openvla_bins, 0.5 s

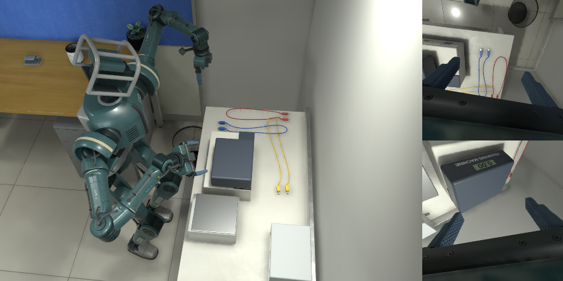R -46 68 1698, 63 -7 78, -30 -94 16, 110. L -37 -312 1950, 6 63 77, 23 -76 60, 110. Base. Camera 1680, -4 -61 -79

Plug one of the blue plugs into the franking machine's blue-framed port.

128 128 128 128 128 128 255 158 152 183 117 108 103 255 128 128 128
